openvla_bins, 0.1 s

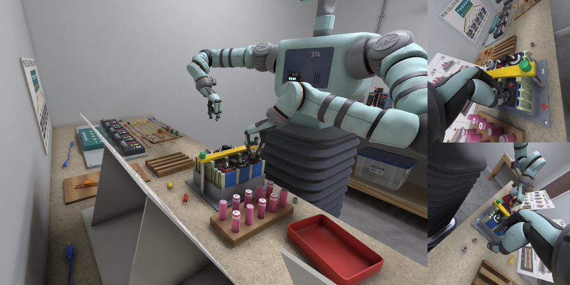R 1 -99 833, -2 94 34, 57 29 -77, 14, tips 12 21 104, 13 58 105, 5 37 63. L 127 30 664, -1 94 34, 98 7 -16, 1, tips 12 -31 104, 14 -51 105, 5 -38 53. Base. Camera 378, 2 -94 -34

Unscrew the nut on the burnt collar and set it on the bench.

128 128 128 128 128 128 45 128 128 128 128 128 128 128 128 128 128 127 128 127 121 126 0 126 134 130 127 122 130 128 128 128 128 128 128
